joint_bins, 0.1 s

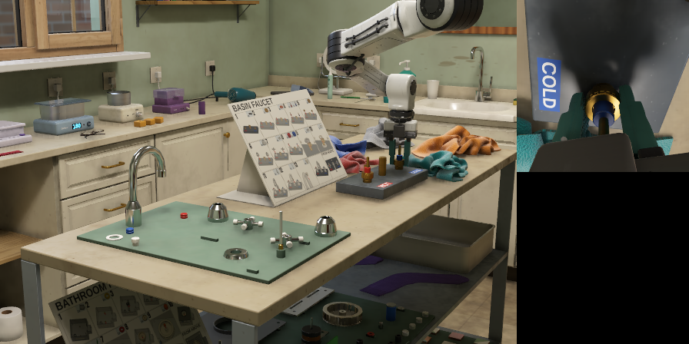R joints 36 73 106 68 -79 -69 163, 470 -517 61, 0 0 -100, 100 -2 0, 32. Torso joints 585. Base. Camera 272 1689 529, 27 -94 -23, -96 -28 0

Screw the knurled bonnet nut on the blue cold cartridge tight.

128 128 128 128 128 128 128 127 128 128 128 128
